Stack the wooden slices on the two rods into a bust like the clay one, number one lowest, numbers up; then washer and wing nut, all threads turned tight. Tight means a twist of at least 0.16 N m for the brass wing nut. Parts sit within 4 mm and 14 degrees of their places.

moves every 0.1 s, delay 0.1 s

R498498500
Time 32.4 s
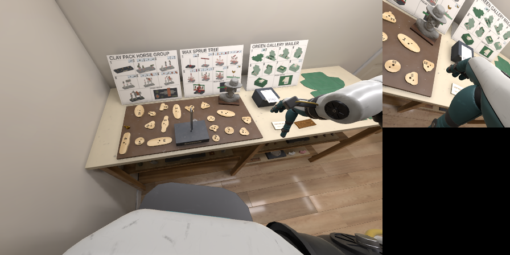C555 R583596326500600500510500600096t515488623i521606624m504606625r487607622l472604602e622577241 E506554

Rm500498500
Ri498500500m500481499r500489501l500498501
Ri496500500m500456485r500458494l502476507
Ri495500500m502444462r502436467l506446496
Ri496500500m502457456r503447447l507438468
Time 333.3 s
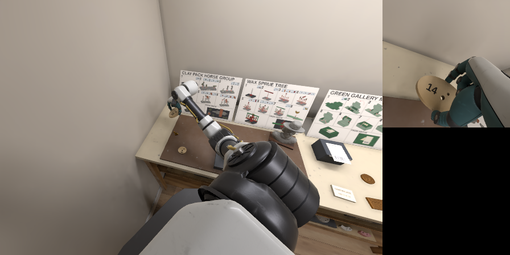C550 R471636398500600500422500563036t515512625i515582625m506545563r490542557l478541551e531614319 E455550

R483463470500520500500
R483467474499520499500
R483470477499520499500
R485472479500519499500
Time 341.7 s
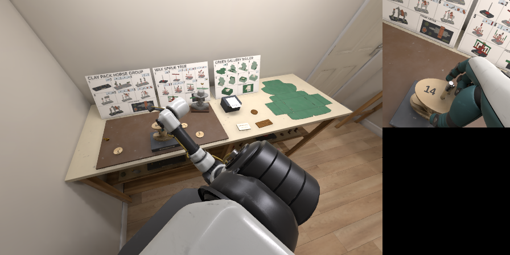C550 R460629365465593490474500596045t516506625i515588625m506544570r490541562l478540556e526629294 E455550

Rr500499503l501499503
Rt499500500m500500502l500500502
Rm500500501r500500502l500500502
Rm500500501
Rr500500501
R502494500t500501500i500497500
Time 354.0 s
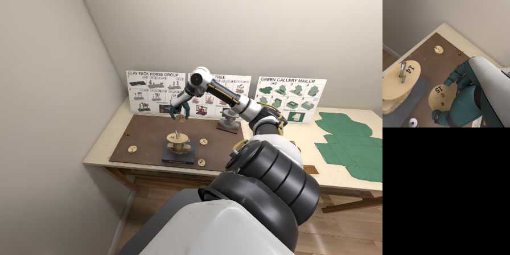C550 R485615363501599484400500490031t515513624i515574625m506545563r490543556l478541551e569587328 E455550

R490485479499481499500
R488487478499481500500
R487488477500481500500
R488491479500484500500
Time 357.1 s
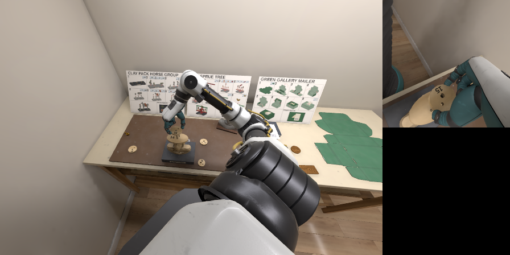C550 R482613341508599485414500450031t515513624i515574625m506545563r490543556l478541551e561596327 E455550

R499508499
R499510499498500499500
R499510499
R499508499498500499500
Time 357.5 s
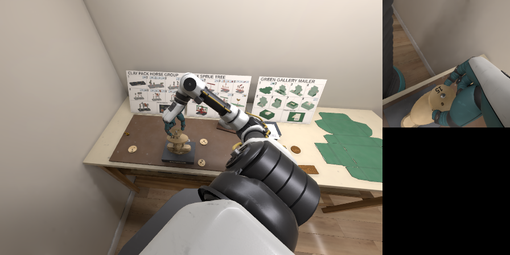C550 R482616341509598483414499450031t514513624i515574625m506545563r490543556l478541551e559598326 E455550

R499506499498500498500
R499504499498500498500
R499504499498500498500
R499503499498500499500
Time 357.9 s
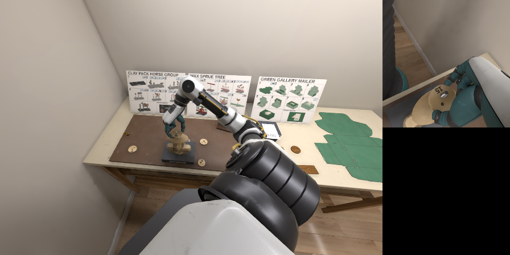C550 R482620341511597480414500450031t514513624i515574625m506545563r490543556l478541551e556602324 E455550

R499501499
hold
hold
R499507499
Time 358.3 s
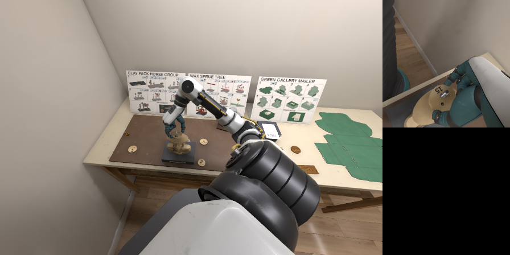C550 R482620341512597479414500450031t514513624i515574625m506545563r490543556l478541551e556602324 E455550

R499514499499500499500
R499516499
R499512499t501510499i501491499
R500507499t500503500i500497500
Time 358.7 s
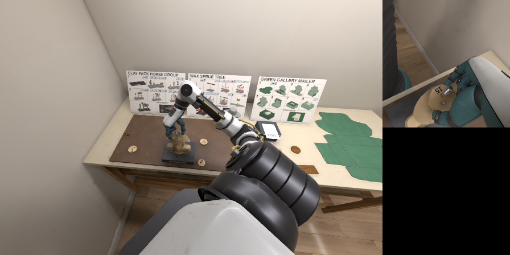C550 R481625342513597478414500450032t514513624i515574625m506545563r490543556l478541551e554605322 E455550

Rt500499500i500501500
Rt500497500i500503500
Rt500495500i500505500
hold
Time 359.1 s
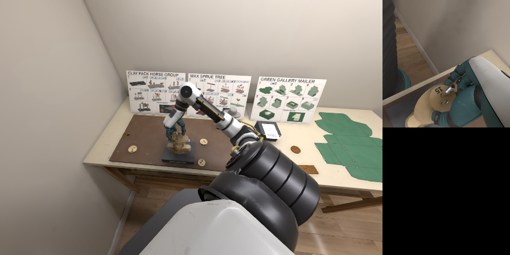C550 R482626342512597478414500450035t515511624i515576625m506545563r490543556l478541551e554606322 E455550

Ri500504500
Rt500497500i500504500
hold
Rt500497500
Rt499498500
hold
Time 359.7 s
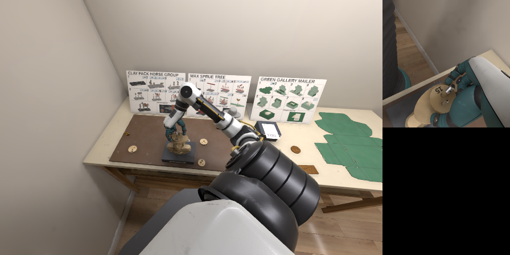C550 R482627342512597478414500450041t515506624i515580625m506545563r490543556l478541551e555606322 E455550

hold
R496491504t500503500i500505500m500499508r500498507l501498506
R492483510501500500500t501504500i501506501
R481478519503503501500i500504500r500498506
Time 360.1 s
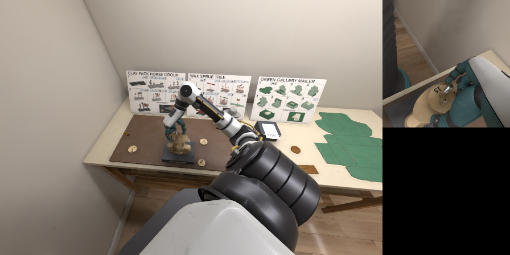C550 R480624344512597478414500450041t514508624i515584625m506543569r490541561l479539555e552606323 E455550

R472480524505507502500i501500500m500500506
R462484523507511503500i500498500r500500502l500500502
R455489519509514504500r500500502
R449495511510515504500r500500502
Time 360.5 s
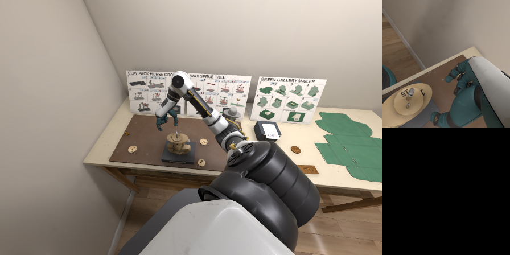C550 R467618353506599485408500462039t515509624i515584626m506543574r490541564l479539558e534609324 E455550

R447500502509515503500r500500502l500500502
R448507490505512501500
R450513481501509500500
R453519475498504499500
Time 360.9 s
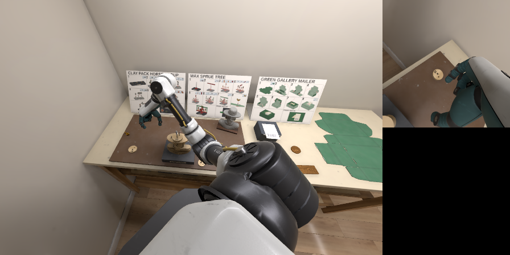C550 R448620352502600491403500477039t515509624i515584626m506543575r490541566l478539559e515615317 E455550

R456524475496501499500r500499500
R458530481495498499500
R459534490496497499500
R460537499497496500500
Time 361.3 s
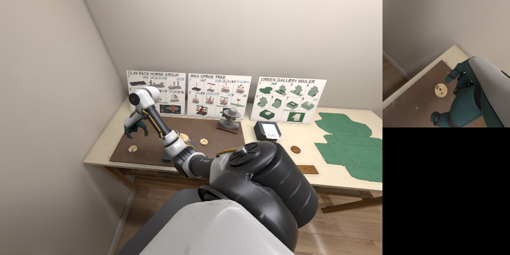C550 R431630345504599485403500477039t515509624i515584626m506543575r490540566l478539560e496617304 E455550

R462538506499496500500
R466537511500496500500
R469535514501497501500
R476531513501498501500
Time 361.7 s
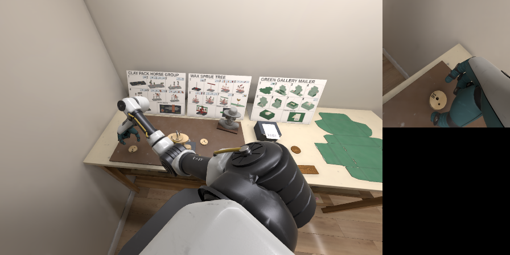C550 R415648348506598482404500471039t515509624i515584626m506543575r490540566l478539560e484609305 E455550

R484526510
R492516506501499501500
hold
R500499500
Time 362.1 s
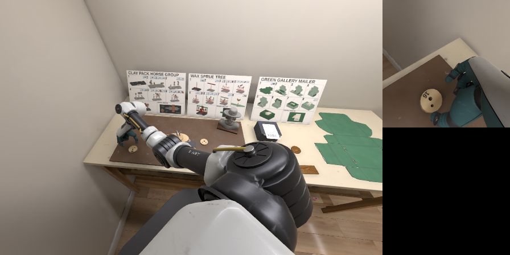C550 R411656351506598483405500469039t515509624i515584626m506543575r490540566l478539560e480603308 E455550

hold
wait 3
R501498499
hold
R501498499
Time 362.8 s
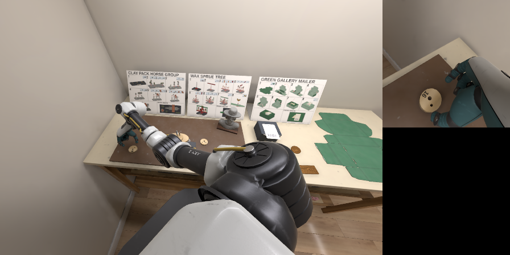C550 R411656351505598483405500469039t515509624i515584626m506543575r490540566l478539560e480603308 E455550

hold
hold
R502508493501500500500t500502500i500499500
R504518489t500506500i500494500m500500498r500501499l500500499
R504522489t500503500i500498500m500500499r500501500l501500500
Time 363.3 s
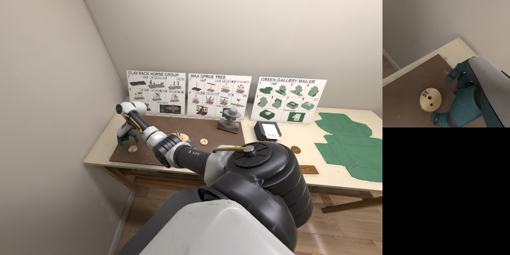C550 R411658350505599484405500469038t515510624i515583626m506543575r490540566l478539560e481606306 E455550

R501518494t500499500i500501500m499500500
R500515497m500500501r500500501
R500512498
R500506499
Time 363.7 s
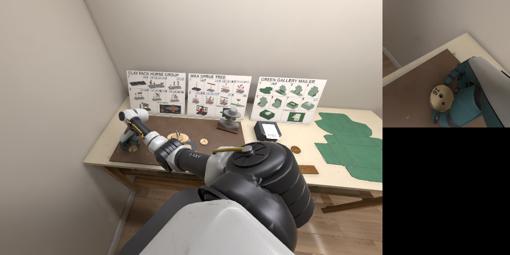C550 R412666348505599484405500469037t515511624i515583626m506543574r490541566l479539560e481606306 E455550

hold
hold
Rt499505500i499496500
hold
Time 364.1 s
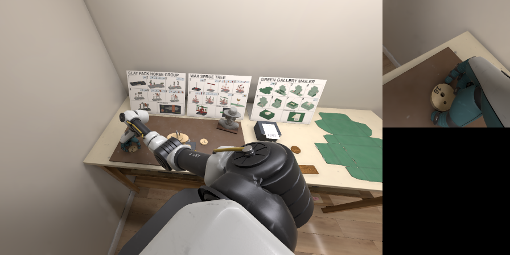C550 R411667348505599484405500469037t515511624i515582626m506543574r490540566l479539560e481606307 E455550

hold
Rt500505500i500496500
Ri500495500
hold
Rt500504500
Rt500504500i501494500
Rt500504500
hold
Rt500505500i500494500
hold
Rt500501499i500497499
Rt500505499i501493498m500500499r500500499l500500499
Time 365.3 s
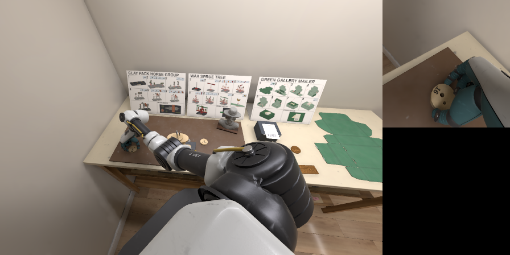C550 R411666348505599484405500469030t515515625i515577626m506543574r490540566l479539560e481606307 E455550

Rt500510499i501489498m500500497r500500497l500500497
Rt500512499i501487498
R501499498m500500497r500500497
R501492498t500512498m500500497r500500497l501500497
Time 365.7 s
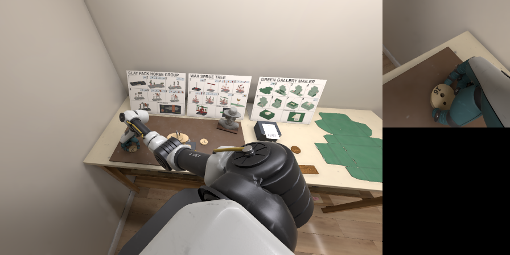C550 R411667348505599484405500470029t515516624i515575625m506544572r490540563l479539557e481605307 E455550

R501483498m500500497
R504468499500502500500m500500497r500500497
R509458498500503500500m500500497r500500497l500500498
R521454497500505500500
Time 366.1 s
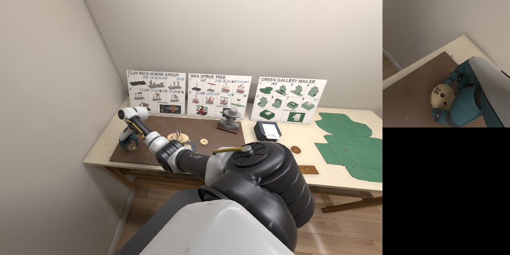C550 R413656348505599484404500472029t515516624i515575625m506544567r490540560l479539554e483609304 E455550

R532457495500506500500t501512499m500500497r500501497l500501498
R541460494500507499500
R544463494499507499500
R545465494499506499500m500501498r499501499l500501499
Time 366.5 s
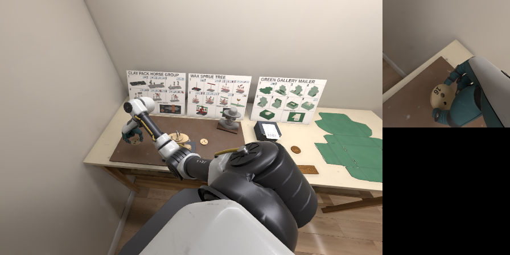C550 R428640347503599484402500481029t515516624i515575625m506544565r491541557l479540552e494618302 E455550

R545466495499505500500
R546465497499505500500
R546465500499505499500r500501499l500501499
R544464504499503499500
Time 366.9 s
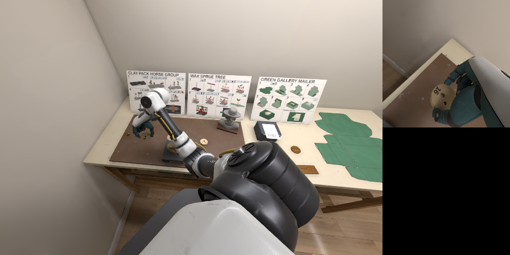C550 R446627346502599484401500488029t515516624i515575625m506545563r490542557l479541551e512621307 E455550

R543463508499502500500
R542463512499501500500
R542463514
R542469511499498500500
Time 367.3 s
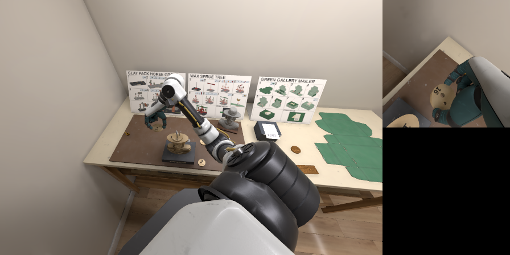C550 R463613350501599484401500490029t515516624i515575625m506545563r490542556l478542551e536611322 E455550

R543477505499496500500
R536488496500496500500
R527498489500496500500
R515502488
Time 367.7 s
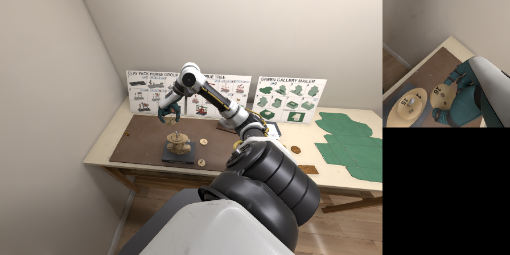C550 R477608350503599484401500485029t515516624i515575625m506545563r490542556l478542551e563592328 E455550

hold
hold
hold
hold
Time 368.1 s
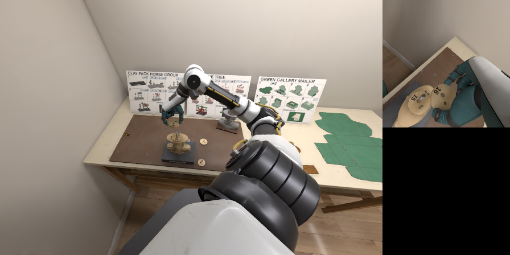C550 R479608349503599484401500484029t515516624i515575625m506545563r490542556l478542551e567588328 E455550

hold
R503500491
R506501483
R508503480500499500500
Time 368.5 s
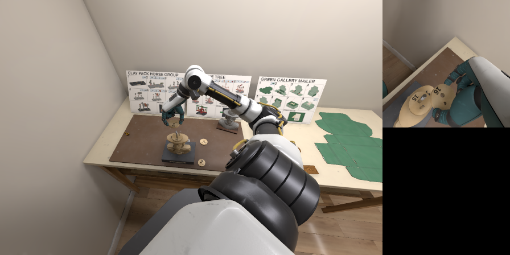C550 R480609346503599484401500484029t515516624i515575625m506545563r490542556l478542551e572582328 E455550

R506505483
R502506490
R499505497
R497504500
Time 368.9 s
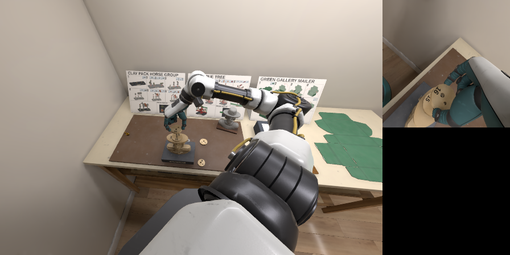C550 R482611342502599484401500483029t515516624i515575625m506545563r490542556l478542551e578572328 E455550

R498503500
R498502499
R499502499
hold
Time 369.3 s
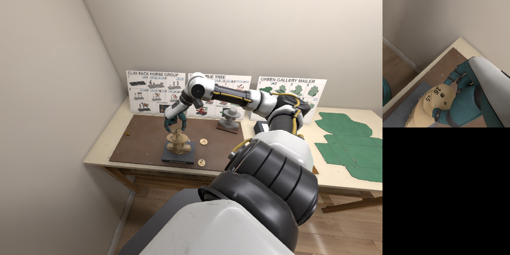C550 R482613342502599483401500483029t515516624i515575625m506545563r490542556l478542551e578573327 E455550

hold
hold
hold
R498499500
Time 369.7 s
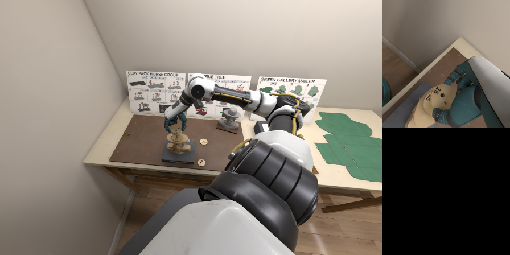C550 R482613342502599483401500483029t515516624i515575625m506545563r490542556l478542551e578573327 E455550

R497499500
hold
hold
R498499499500500499500
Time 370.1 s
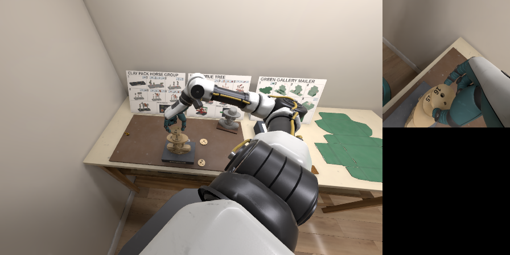C550 R482613342502599483401500483029t515516624i515575625m506545563r490542556l478542551e577576327 E455550

hold
hold
R499503500
R499508500
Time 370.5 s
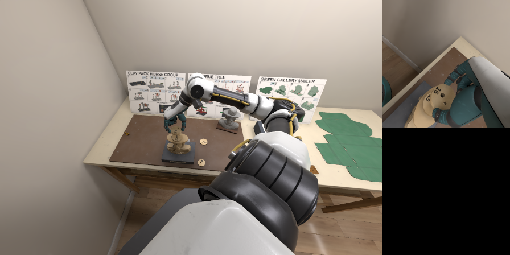C550 R482614342503599483401500483029t515516624i515575625m506545563r490542556l478542551e577578327 E455550

R499511499501500500500
R498510499
R498508499499500500500
R498505500498500500500
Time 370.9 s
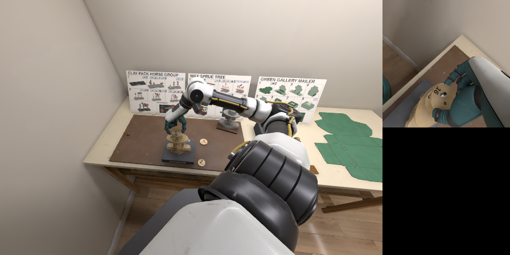C550 R482618342503599483401500483029t515516624i515575625m506545563r490542556l478542551e576582325 E455550

R499505500497500500500
R499505500497500499500
hold
hold
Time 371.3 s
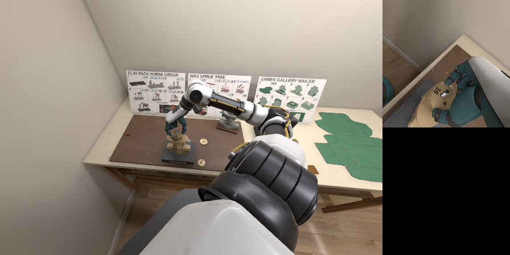C550 R482620342504598480401500483029t515516625i515575625m506545563r490542556l478542551e574586324 E455550

hold
hold
R498504499
R498510499
R499511499
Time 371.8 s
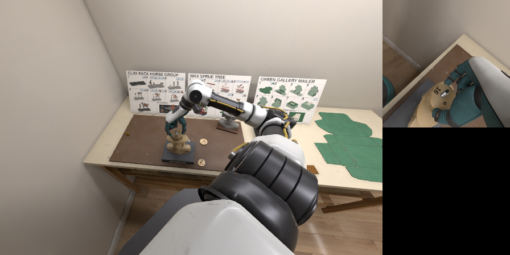C550 R482621342504598480401500483029t515516625i515575625m506545563r490542556l478542551e574589324 E455550

R499508499t501509499i501491499r500501500
R499504499t500503500i500497500r500501500
Rt500499500i500501500r500499500
Rt500497500i500503500r500499500
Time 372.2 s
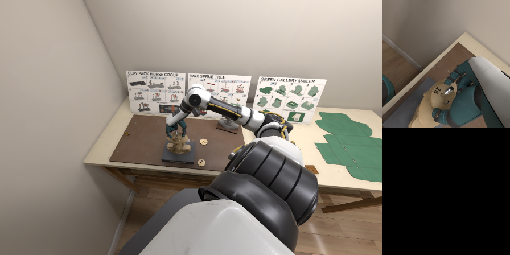C550 R482625342504598480401500483031t515515625i515576625m506545563r490543556l478542551e573590322 E455550

Rt500495500i500504500
hold
Rt500498500i500503500m500499503r500499502l500499501
Rm500500506r500499506l501497503
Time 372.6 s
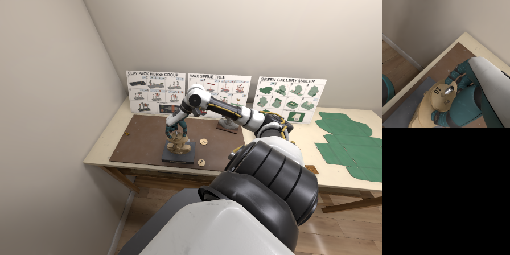C550 R482625342504598480401500483037t515511625i515580625m506544564r490542556l478542551e573590322 E455550

Rt500501500m500500506l501498505
Rm500500506l500499504
Rm500499505r500500502l500500502
Rm500499504r500500502l500500503
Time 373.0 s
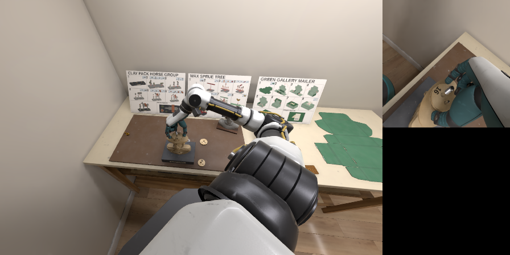C550 R482625342504598480401500483036t515511625i515581625m506544571r490541562l478540556e573590322 E455550

Rm500500503
Rr500500502l500500503
R498494502t500501500r500500502
R497486507
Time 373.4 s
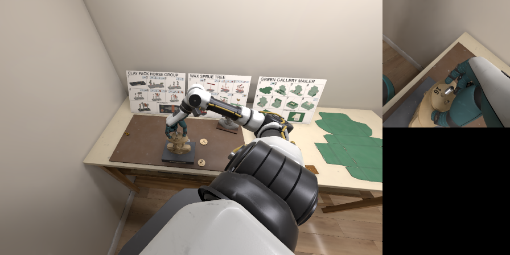C550 R482624342504598480401500483036t515512625i515581625m506544574r490541565l478539559e573590323 E455550

R500480516501498500500l501500501
R505479525501495500500r500499501
R513483530502490501500
R520490529503485501500
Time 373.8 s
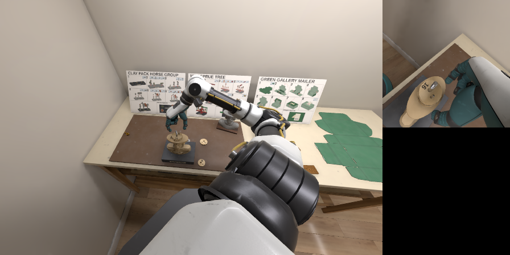C550 R484617351504598482403500476035t515512625i515581625m506544574r490540566l479539560e570587327 E455550

R525499525505482501500
R526505522505481502500
R525512521504482502500
R523519520504482502500
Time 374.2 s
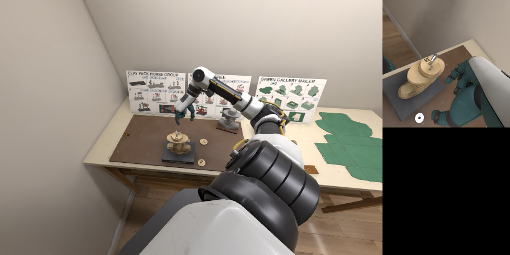C550 R494619361505599489412499453035t515512625i515581625m506544574r490540566l479539560e569585328 E455550

R521526519504481501500
R518532516503481501500
R517534510503481502500
R517534504503481502500
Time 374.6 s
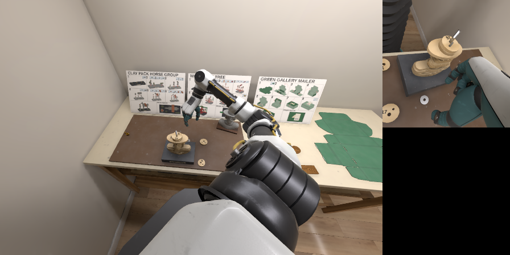C550 R501630368505600494424499435035t515512625i515581625m506544574r490540566l479539560e564591328 E455550

R519533498503481502500
R519531492502482502500
R520529489502482502500
R520529486502481502500
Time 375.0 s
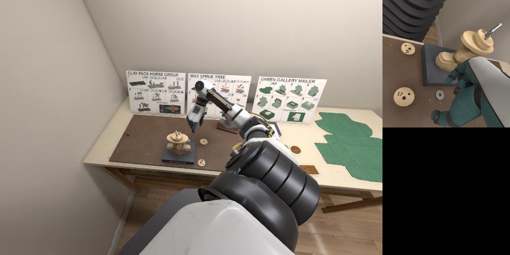C550 R509643367502600498444500417035t515512625i515581625m506544574r490540566l479539560e562597325 E455550

R518527487501484501500
R513524489501488501500
R508517493500493500500
R503508496500497500500
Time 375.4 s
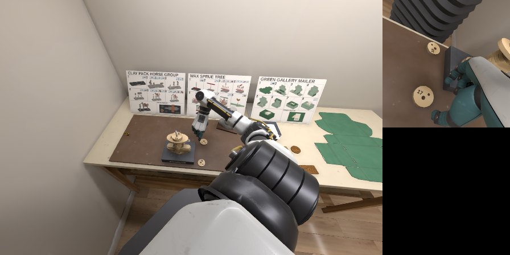C550 R516655363500600500462500407035t515512625i515581625m506544574r490540566l479539560e563602321 E455550

hold
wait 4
R500498499
hold
R500498499
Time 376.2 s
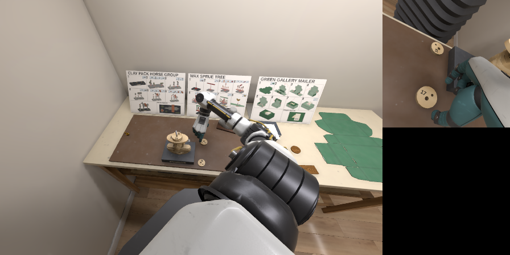C550 R516656363500600500463500407035t515512625i515581625m506544574r490540566l479539560e564602320 E455550

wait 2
R505508497i500499500
R509518495
R508522495
R504519497
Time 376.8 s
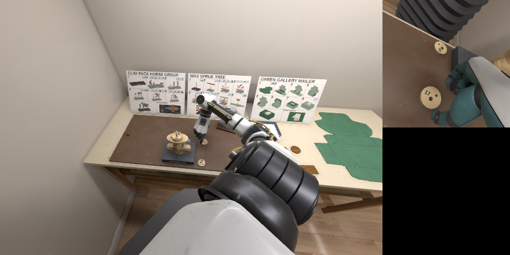C550 R518659362500600500463500407035t515512625i515581625m506544574r490540566l479539560e564602319 E455550

R500515498
R500511499
R499506499
hold
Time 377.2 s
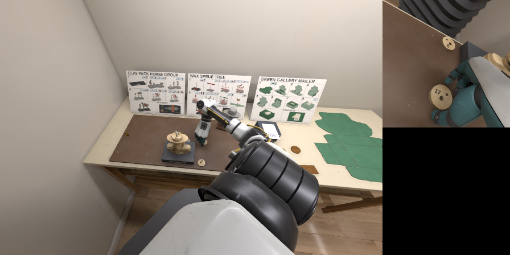C550 R519667361500600500463500407035t515512625i515580625m506544574r490540566l479539560e562606317 E455550

hold
Rt499505500i500495500
hold
hold
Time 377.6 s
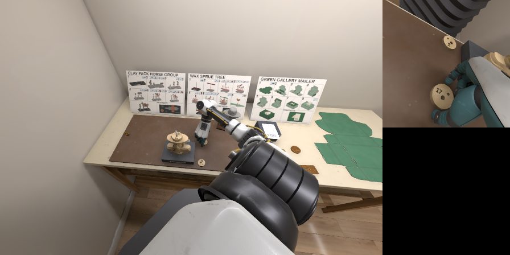C550 R519667361500600500463500407033t515514625i515579625m506544574r490540566l479539560e562606317 E455550

Rt500504500i500495500
Rt500504500i500495500
Rt500504500i500495500
Rt500505500i500494500
Rt501502500i501497500
Rt501506499i501493499m500500499r500501499l500500499
Rt501510498i502489498m500500497r500500497l500500497
